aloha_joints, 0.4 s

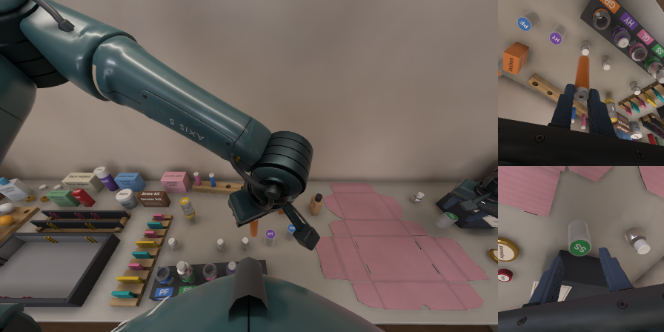R joints 80 76 -104 54 -89 55 -141, 429 -705 925, 17 -25 -96, 84 55 0, 48. L joints 121 3 -106 119 -81 77 -43, 319 -11 1081, 28 14 -95, -44 90 0, 19. Torso joints 471. Base. Head 0 41. Camera 113 0 1407, 75 0 -66, 0 -100 0
[2.113, 0.060, -1.854, 2.081, -1.412, 1.342, -0.753, 0.17, 1.393, 1.321, -1.809, 0.948, -1.555, 0.968, -2.463, 0.43, 0.471, 0.000, 0.000, 0.000, -0.001, 0.722]

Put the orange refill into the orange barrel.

[2.075, -0.094, -1.904, 2.152, -1.454, 1.277, -0.417, 0.14, 1.394, 1.321, -1.809, 0.950, -1.557, 0.968, -2.461, 0.43, 0.472, 0.000, 0.000, 0.000, -0.001, 0.722]
